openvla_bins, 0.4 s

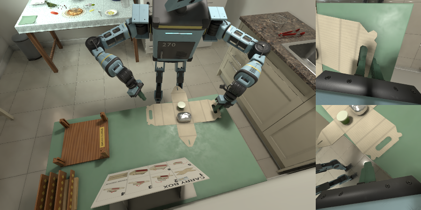R -92 -43 1016, 50 63 59, -40 78 -49, 0. L 401 26 1027, -23 56 79, 97 6 24, 16. Base. Camera 873, 2 -57 -82

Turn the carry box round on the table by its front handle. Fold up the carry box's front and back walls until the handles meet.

83 117 140 121 106 94 1 88 162 104 129 153 164 33 128 128 128
